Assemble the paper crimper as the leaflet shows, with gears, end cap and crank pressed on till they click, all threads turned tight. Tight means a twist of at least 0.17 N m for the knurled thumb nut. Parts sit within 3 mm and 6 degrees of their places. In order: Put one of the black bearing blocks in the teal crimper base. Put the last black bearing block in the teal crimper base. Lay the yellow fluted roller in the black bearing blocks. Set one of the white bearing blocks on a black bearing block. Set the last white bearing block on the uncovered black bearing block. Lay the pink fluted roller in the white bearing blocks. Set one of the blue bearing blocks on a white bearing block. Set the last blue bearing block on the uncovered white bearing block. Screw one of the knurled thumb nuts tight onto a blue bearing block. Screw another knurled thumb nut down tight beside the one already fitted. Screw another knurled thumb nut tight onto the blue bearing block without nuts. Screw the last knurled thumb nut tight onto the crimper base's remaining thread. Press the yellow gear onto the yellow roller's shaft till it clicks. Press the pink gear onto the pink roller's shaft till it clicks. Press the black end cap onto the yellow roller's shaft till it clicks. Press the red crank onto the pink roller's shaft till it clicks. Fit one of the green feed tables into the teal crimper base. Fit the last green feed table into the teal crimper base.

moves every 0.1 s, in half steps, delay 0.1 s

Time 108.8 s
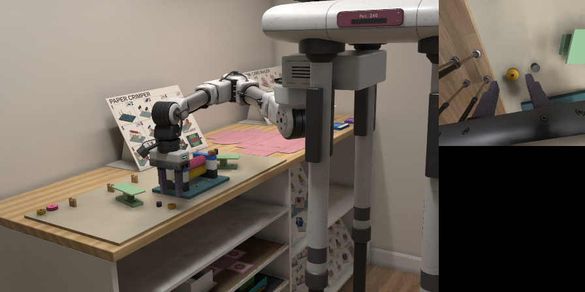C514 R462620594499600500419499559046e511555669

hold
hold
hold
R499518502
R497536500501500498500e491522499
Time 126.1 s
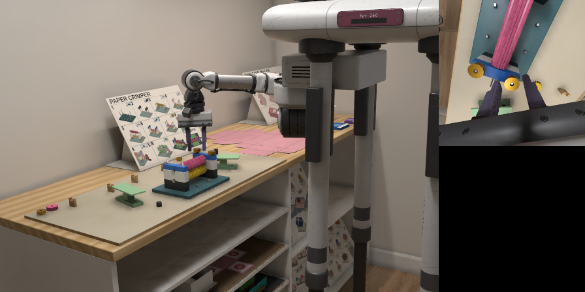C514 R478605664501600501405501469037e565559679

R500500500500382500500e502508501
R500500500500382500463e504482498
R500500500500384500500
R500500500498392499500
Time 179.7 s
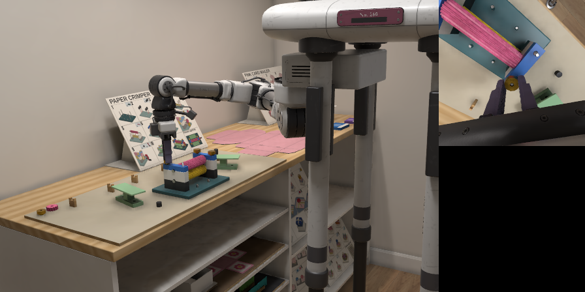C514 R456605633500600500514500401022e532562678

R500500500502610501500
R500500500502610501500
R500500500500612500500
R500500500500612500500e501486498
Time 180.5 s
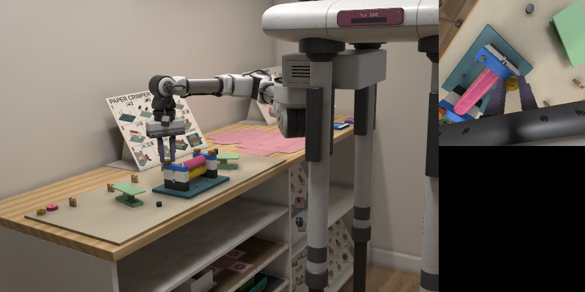C514 R456605633500600500400500493022e534555677

R500500500503612500500
R500500500500612500500e502480497
R500500500500612500500
R500500500500606500500
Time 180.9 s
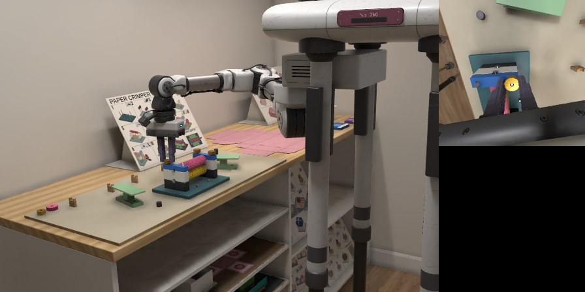C514 R456605633500600501428499569022e534550676

R500500500500584500500
R500500500500560500500
R500500500500548500500
R500500500500546500500
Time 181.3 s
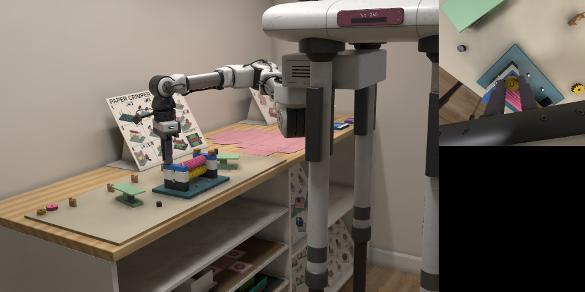C514 R456605633500600500467500594022e535546676

R500500500500546500500
R500500500501546498500e497494498
R501500498501544498500
R501500498500544500500
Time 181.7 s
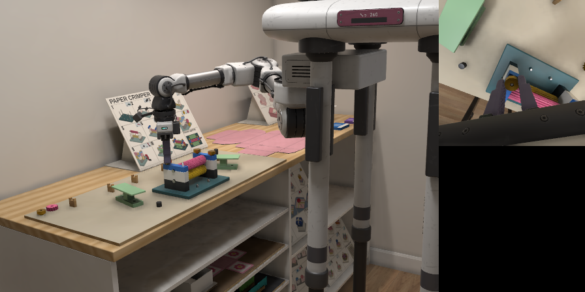C514 R456605633500600501500499600022e535544675

R501500498500546500500
R500500500500546500500
R500500500500544500500
R501500498502544501500
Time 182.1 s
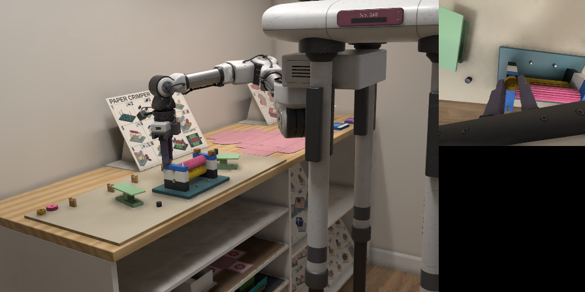C514 R456605633500600500533500594022e535542675

R501500498502546501500
R501500498500546500500
R501500498501546498500
R501500498501546498500
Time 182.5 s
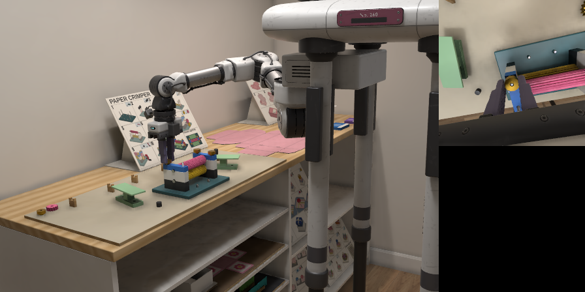C514 R456605633500600501566500575022e536538674

R501500498500546500500
R501500498500544500500e500508503
R501500498498534499500e495524507
R500498500498522499500e497524508
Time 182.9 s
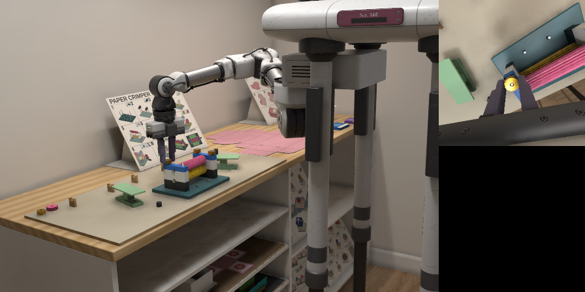C514 R456605633500600501585500552022e535539674

R500498500500516500500
R500500500500496500500e500492497
R500500500500490500500
hold
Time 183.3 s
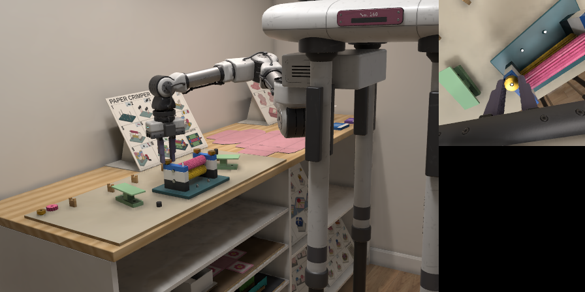C514 R456605633500600501586500551022e535539674

hold
hold
R500500500500498500516
hold
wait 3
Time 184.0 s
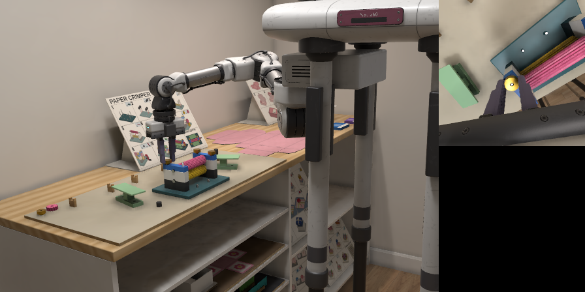C514 R456605633500600501586500551030e535539674

hold
R500490500
R500472500
R500458500
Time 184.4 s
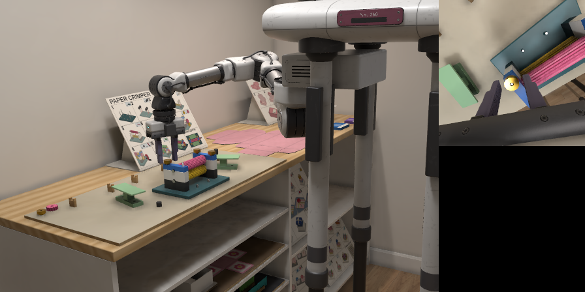C514 R456604633500600500586500552038e536538674

R500458500e502490497
R500468500e497506500
R500486500
hold
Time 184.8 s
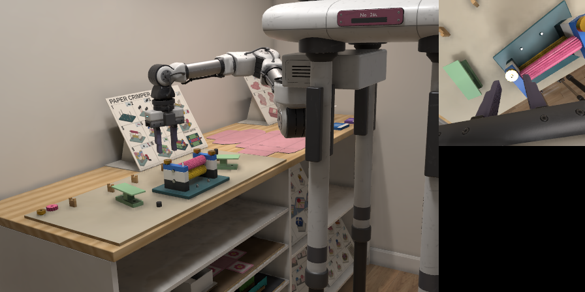C514 R456596633500600501586500552038e536538673

hold
hold
B502505500
B506513500
B509521500
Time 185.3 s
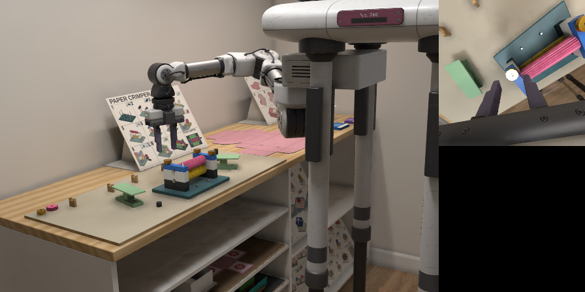C514 R454596632500600500586500552038e534538672

B510522499
R500500500 B507515499
hold
hold
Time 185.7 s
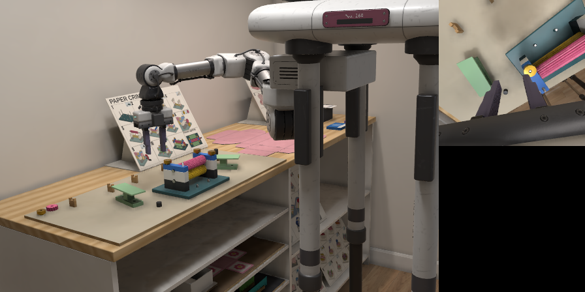C514 R447596627500600501586499551038e528538668

hold
hold
hold
hold
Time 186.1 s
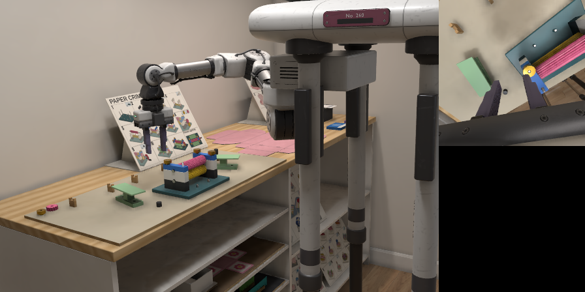C514 R448596628500600501586500551038e528538669

R475506490500484500508
R447514477500468500500
R424520465500454500500
R412522462500444500500
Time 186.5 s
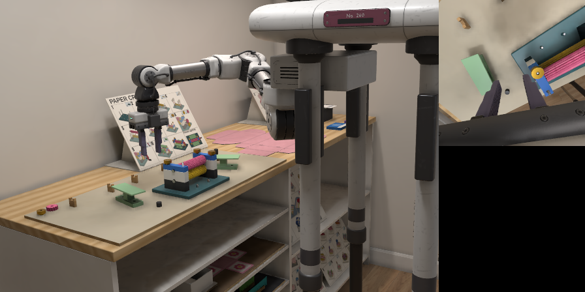C514 R438598624500600500573500568046e517540667

R407524458499440502500
R405524457500440503500
R405524457500442503500
R405524457499442502500
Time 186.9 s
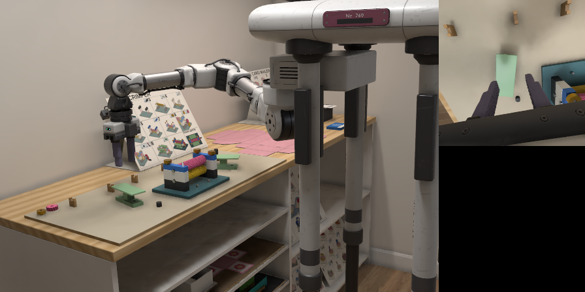C514 R418603615500600500537500593046e497546659

R406524460500440503500
R406524460500440503500
R404522459502440501500
R405524457500440500500
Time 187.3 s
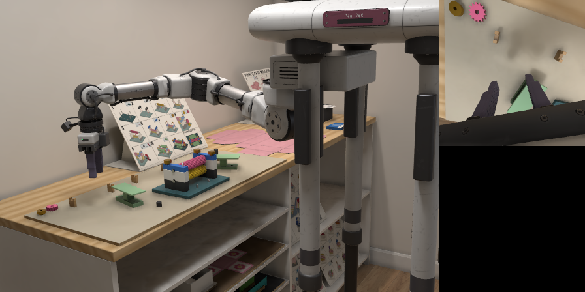C514 R401608607500600500499500600046e479552645

R405524457500440503500
R404524459499442504500
R404522459500442503500
R409526462500444503500
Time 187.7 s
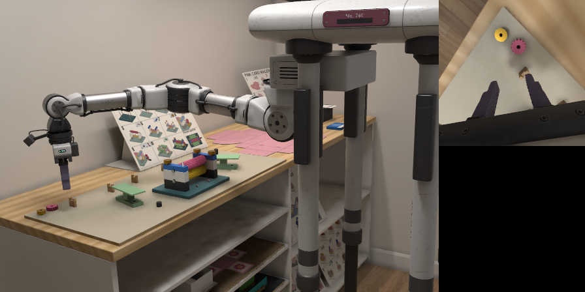C514 R378613597500600500452500588046e464558624

R434532472500458503500
R462534485500476503500
R482522494500488503500
hold
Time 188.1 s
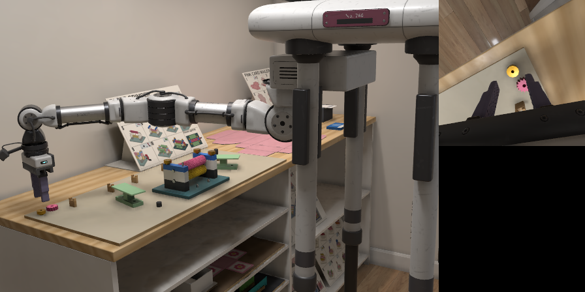C514 R368619593499600500435500576046e458563609

R499500502500500500500
hold
R500500500
R500504500
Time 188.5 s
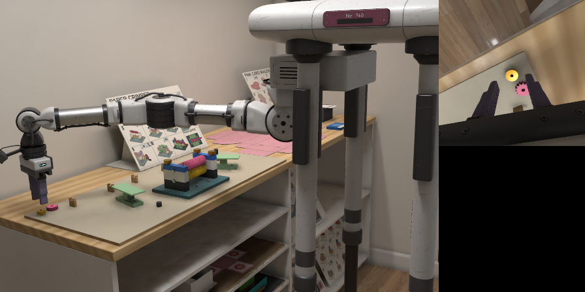C514 R368620593499600500434500575046e457563609

R500518500
R500534500
R500538500
R498534499500500500460
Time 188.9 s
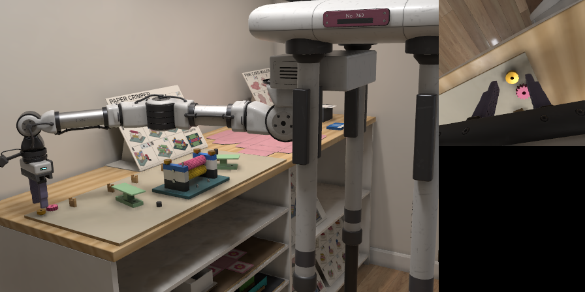C514 R368624593499600500434500575046e457565609

R500520500500500500460
R500508500500500500460
R499500502499500502460
hold
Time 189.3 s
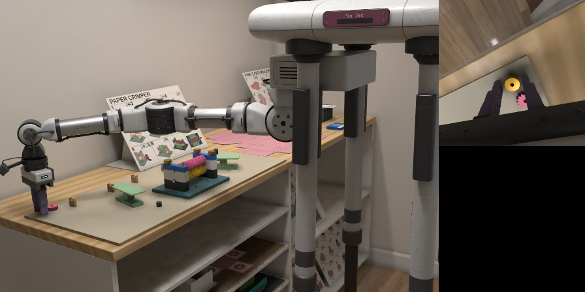C514 R368628593499600500434500575024e457567609

R500500500
hold
hold
hold
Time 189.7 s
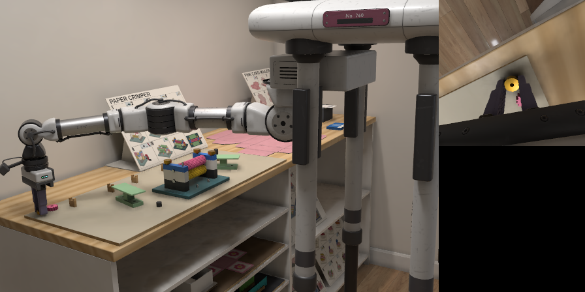C514 R368628593499600499434500575022e457567609

hold
R508474503500494500500
R518450506500486500500
R547448516500464500500
R577464523501442498500
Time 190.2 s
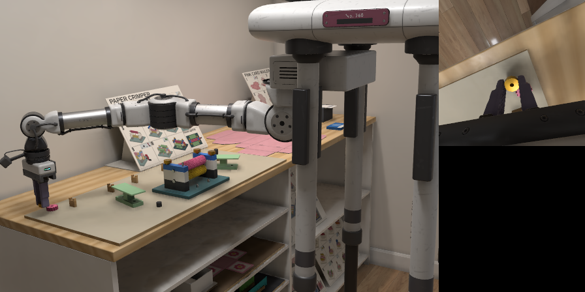C514 R373620594498600500425499566022e461562618

R594472530500430497500
R598474531500426497500
R600474532498424499500
R600476532498424499500
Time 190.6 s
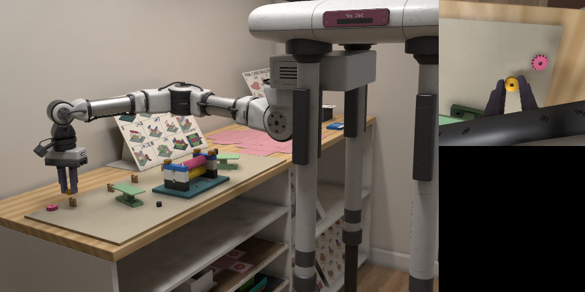C514 R393615601498600500402498518022e474558641

R600476532500424497500
R600476532500424497500
R600476532500424497500
R598474531500424497500
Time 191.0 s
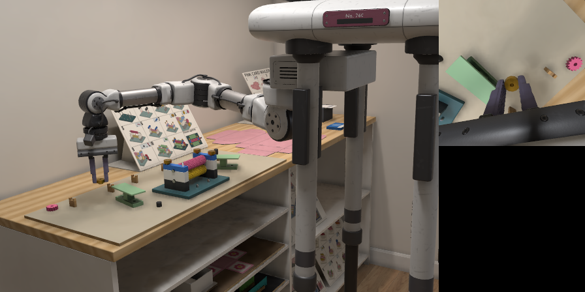C514 R415610608499600500407499463022e491555656

R598474531500424497500e581500552
R600476532501424498500e581506548
R600476532501424498500
R598476531500424497500
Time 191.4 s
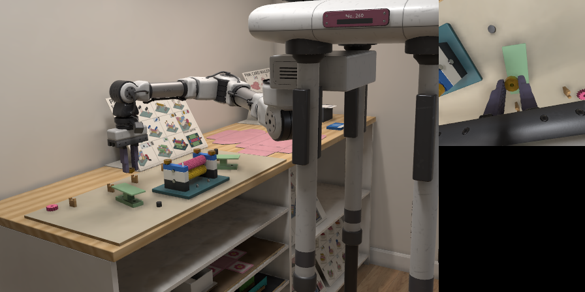C514 R436604614499600501441500419022e508555667

R598476531500424497500
R597476532498424499500
R598476531498424499500e603486521
R594478530501426498500e604478515
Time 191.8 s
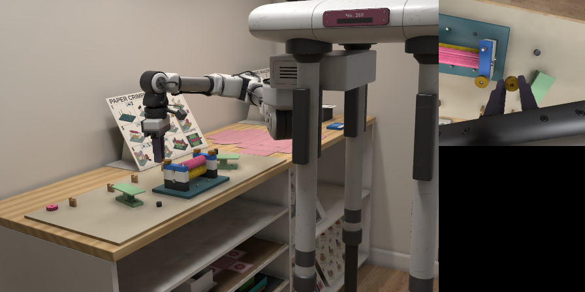C514 R460599621499600501500501400022e529555673

R574496523501442498500
R547514514500462497500
R521516508498482499500
hold
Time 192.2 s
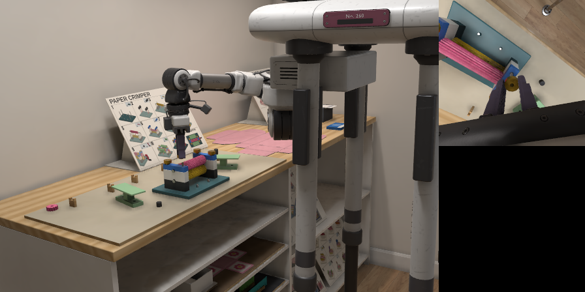C514 R468600624500600501524501403022e541557675

hold
hold
R500502500
R500504500
R498506499501500498500
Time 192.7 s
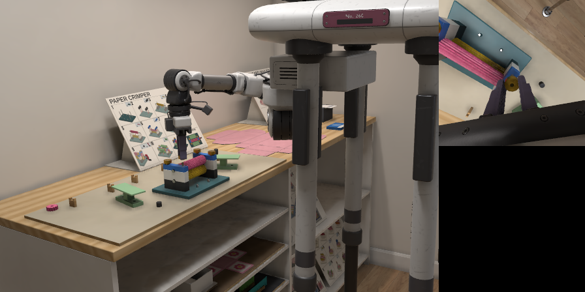C514 R469601624500600501524501403022e541557675

R498508499
R500508500
R500508500
R500508500
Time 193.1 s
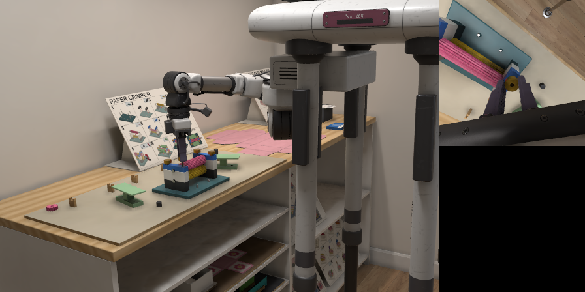C514 R468602624501600501524501403022e541558675

R500510500
R500510500
R500508500
R500508500
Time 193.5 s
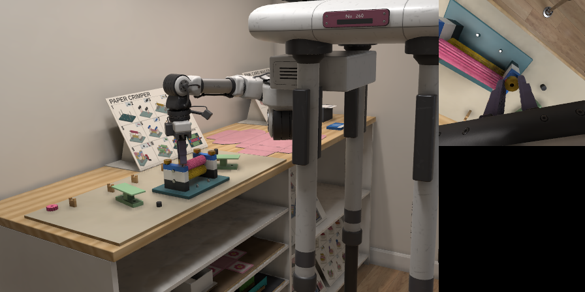C514 R468604624501600501524501403022e541559675

hold
hold
R498504499499546502500
R498504499500592503500
